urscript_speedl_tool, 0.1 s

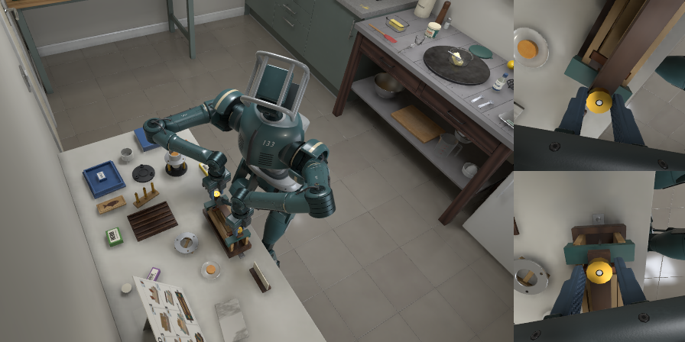R -57 1300 958, 0 100 0, 76 0 64, 37. L 41 1301 789, 0 100 0, 65 0 76, 30. Base. Camera 1449, 7 76 64, 100 -9 0

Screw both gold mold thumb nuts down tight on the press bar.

speedl(in_tool([-0.001, 0.003, 0.000, 0.00, 0.02, -2.04]), a=5) # right
rq_move(169) # right
speedl(in_tool([-0.003, 0.000, 0.001, 0.00, -0.02, -0.03]), a=5) # left
rq_move(217) # left
set_base([0.000, 0.000, 0.00])
